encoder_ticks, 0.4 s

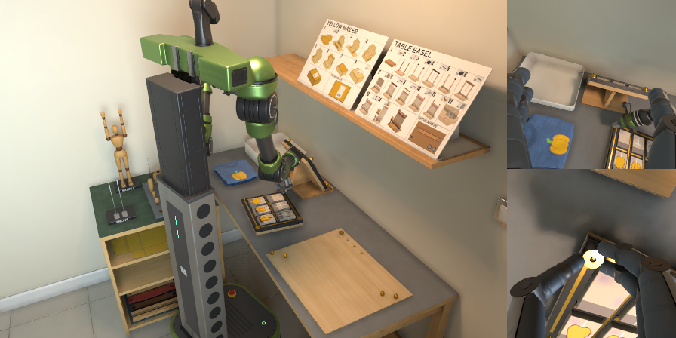R joints -30 19 60 40 -66 101, 494 92 56, 0 0 -100, 11 -99 0, 14, tips 0 -16 145, 12 15 147, -12 15 146. L joints 44 8 140 86 -112 83, 475 324 516, 81 -18 -55, -14 -98 11, 126, tips 0 75 145, 12 -74 147, -12 -74 147. Torso joints 746. Base. Camera -790 -1274 1268, 54 67 -50, 77 -64 -3
1707,2261,2730,2504,1295,3194,14,0,-16,145,12,15,147,-12,15,146,2548,2142,3637,3031,772,2996,126,0,75,145,12,-74,147,-12,-74,147,746,0,0,2048

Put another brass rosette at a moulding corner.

1707,2266,2711,2507,1305,3185,0,0,-12,144,12,11,145,-12,10,145,2548,2142,3637,3031,772,2996,126,0,75,145,12,-74,147,-12,-74,147,746,0,0,2048
